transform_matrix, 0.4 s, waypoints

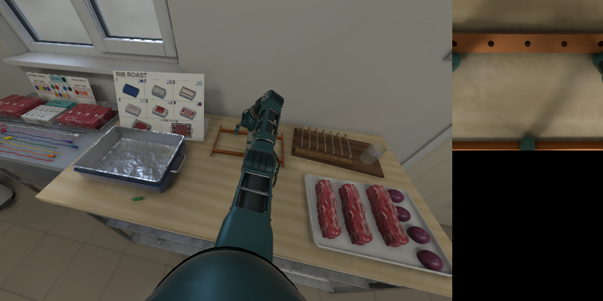R 683 -113 16, -1 0 -100, -66 -75 1, 144, tips 0 -83 153, 71 41 154, -67 38 156. Base. Head 0 47. Camera 109 0 557, 68 0 -73, 0 -100 0
matrix: 0.751 -0.661 -0.005 0.683 -0.661 -0.751 -0.004 -0.113 -0.001 0.007 -1.000 0.016; gripper: 0.144; thumb: 0.000 -0.083 0.153; index: 0.071 0.041 0.154; middle: -0.067 0.038 0.156
base: 0.000 0.000 0.000
head: -0.001 0.821

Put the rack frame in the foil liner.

matrix: 0.750 -0.661 0.001 0.684 -0.661 -0.750 -0.004 -0.113 0.003 0.002 -1.000 0.042; gripper: 0.148; thumb: 0.000 -0.089 0.150; index: 0.081 0.047 0.149; middle: -0.088 0.051 0.143
